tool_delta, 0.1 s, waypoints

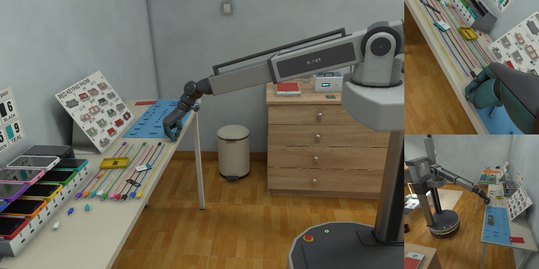R -168 609 1362, 0 100 2, -96 0 -28, 0, tips 15 43 122, 23 54 121, 6 52 123, -8 29 69, -17 31 61. Base. Camera 1405, -3 40 91, 100 7 0

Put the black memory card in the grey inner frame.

R492508480500500500501t500504498i500498499m500496498r499500498l500500501 B500500500
